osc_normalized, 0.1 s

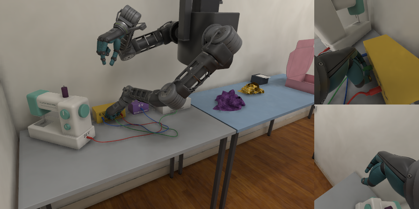R 520 145 1258, 22 13 -97, 84 48 25, 10, tips 15 29 125, 15 65 125, 6 43 74, -10 40 66. L 464 -208 825, 1 -37 -93, -99 -15 5, 3, tips 18 -33 107, 18 -57 108, 7 -45 63, -10 -43 56. Base. Camera 658 990 1443, -35 -85 -40, -93 38 1

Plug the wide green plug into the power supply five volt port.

[0.000, 0.000, 0.000, 0.000, 0.000, 0.000, 0.78, 0.000, 0.000, 0.000, 0.000, 0.000, 0.000, 0.000, 0.000, 0.000, 0.000, 0.000, 0.000, 0.000, 0.000, 0.000, -0.003, 0.001, -0.004, 1.00, -0.010, 0.066, 0.046, -0.015, -0.059, 0.055, 0.000, 0.000, 0.000, 0.000, 0.000, 0.000, 0.000, 0.000, 0.000]
